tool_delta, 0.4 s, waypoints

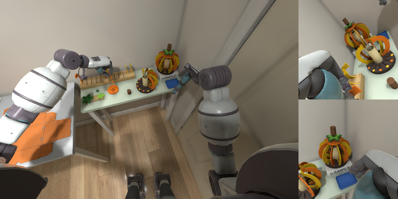R 164 547 433, -47 88 9, 41 12 91, 119, tips 21 -14 152, 30 130 154, 6 130 155. L -254 587 539, 5 98 19, -75 16 -64, 0, tips 21 -50 153, 25 -67 154, 9 -56 79. Base. Camera 758, 0 86 51, 100 0 0

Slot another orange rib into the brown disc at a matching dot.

R500500500 L553393519497499479501t502484494i503516493m500500500 B500500500
